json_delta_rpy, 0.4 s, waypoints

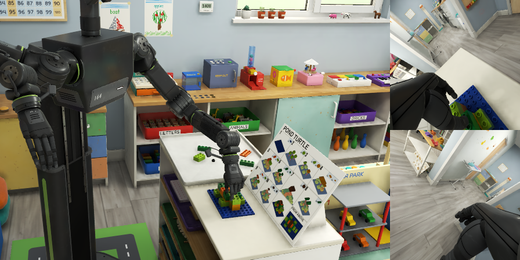R 278 -442 421, -1 0 -100, 92 -39 -1, 81, tips 13 -10 103, 18 89 104, 3 90 105, -11 90 102, -24 88 86. L 520 180 68, -3 4 -100, -70 72 5, 22, tips 13 -15 104, 13 -63 105, 5 -37 62, -8 -33 55, -18 -33 50. Base. Camera 1013 -1094 910, -42 82 -40, 88 47 5

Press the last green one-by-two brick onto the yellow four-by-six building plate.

{"right": {"position": {"x": -0.1, "y": 0.1, "z": 0.1}, "thumb": {"thumb_x": -0.1, "thumb_y": 0.1, "thumb_z": 0.0}}, "left": {"position": {"x": -1.7, "y": 2.7, "z": -8.4}, "grip": 0.27, "thumb": {"thumb_x": 0.1, "thumb_y": -0.5, "thumb_z": 0.1}, "index": {"index_x": 0.0, "index_y": -0.1, "index_z": 0.0}, "middle": {"middle_x": 0.0, "middle_y": 0.0, "middle_z": 0.1}, "ring": {"ring_x": 0.0, "ring_y": 0.0, "ring_z": 0.1}, "little": {"little_x": 0.1, "little_y": -0.1, "little_z": 0.0}}}
